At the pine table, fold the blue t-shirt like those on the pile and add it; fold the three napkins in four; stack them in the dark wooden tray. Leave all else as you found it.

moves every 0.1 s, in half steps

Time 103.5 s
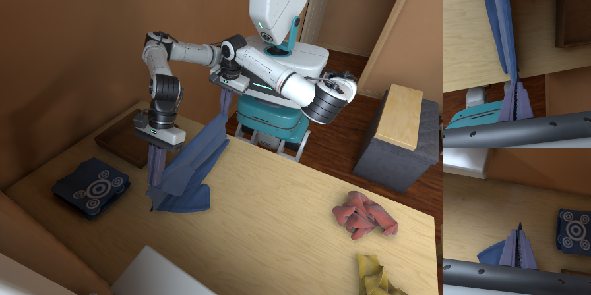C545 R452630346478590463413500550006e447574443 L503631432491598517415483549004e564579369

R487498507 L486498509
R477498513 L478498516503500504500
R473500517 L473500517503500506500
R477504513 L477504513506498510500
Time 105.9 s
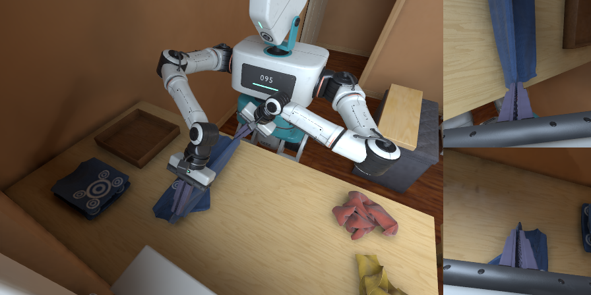C545 R467656337466588467416487553006e461583428 L518657423459584535425447541003e603608352

R530510482 L530512482
R530512482 L530512482
R529516484 L528516481
R525522486 L525522484
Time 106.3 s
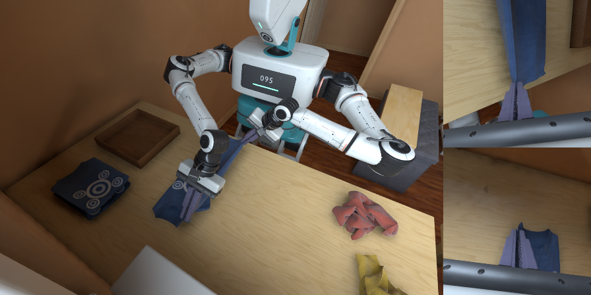C545 R474659334466588467416487553006e467586423 L524660419459584535425447541003e613610352

R519528490 L521528486
R514528491 L515528490
R508522493 L510524494
R506516497 L506516497
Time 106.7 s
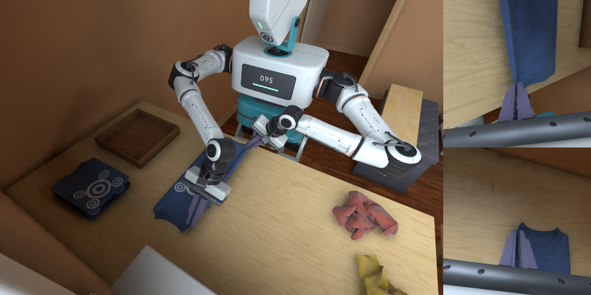C545 R477665332466588467416487553006e470590421 L528666417460584535425447541003e619613354

R503512499 L503510499
L501506498
R502502501
hold
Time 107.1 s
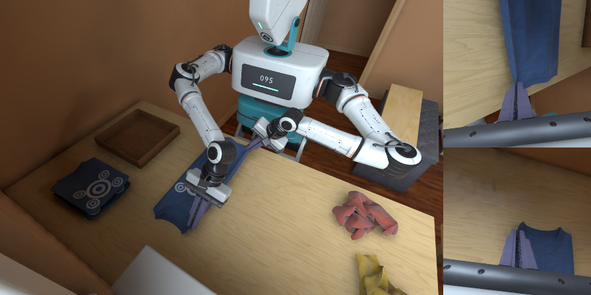C545 R478666332466588467416487553006e470590421 L528667417460584535425447541003e620614354

R500500500
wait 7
R501500498
R505500496
R509500496 L503500499
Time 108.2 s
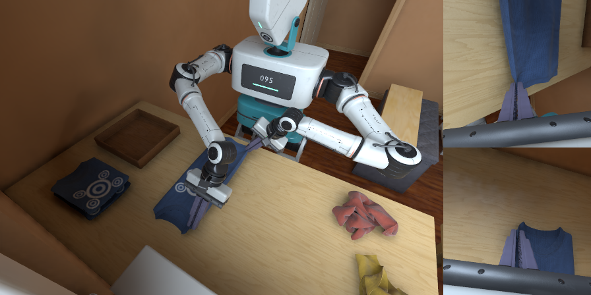C545 R478666332466588467416487553006e471591420 L528667417460585535425447541003e620614354

R510500494 L504500497
R510500494 L504500497
hold
R501500498
